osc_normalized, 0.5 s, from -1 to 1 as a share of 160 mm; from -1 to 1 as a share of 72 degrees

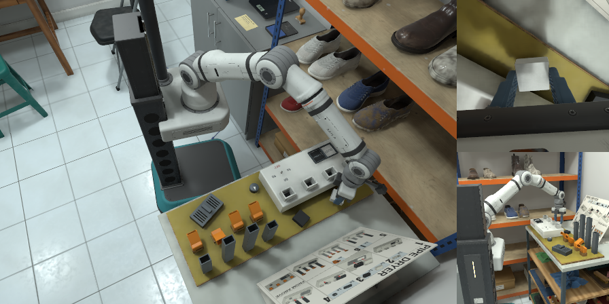R 438 -561 64, 0 0 -100, -64 -77 0, 43. Base. Camera -70 -888 1044, 15 51 -84, 97 -25 2

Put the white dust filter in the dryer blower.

[0.067, 0.332, 0.424, -0.004, -0.001, -0.162, 0.40, 0.000, 0.000, 0.000]
